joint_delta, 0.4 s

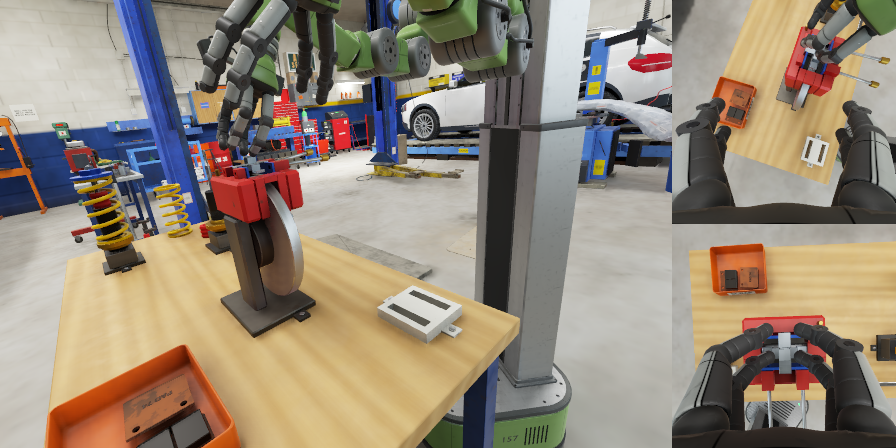R joints -47 41 38 31 143 104 -111, 565 292 307, 35 24 -91, 57 -82 0, 22, tips 19 -19 147, 18 19 147, -18 20 146, -18 -19 146. L joints 48 -5 90 40 106 -158 93, 476 437 372, 43 -32 -85, -61 -79 -1, 126, tips 18 74 147, 18 -74 146, -18 -74 146, -18 74 146. Torso joints 740. Base. Camera 430 839 331, -2 -95 -32, -99 6 -11

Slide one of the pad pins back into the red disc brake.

R495341673578431634426484t500510500i500492500m500493500r500507500 L500498502500500500501500t500500500i500500500m500500500r500500500 B500500500
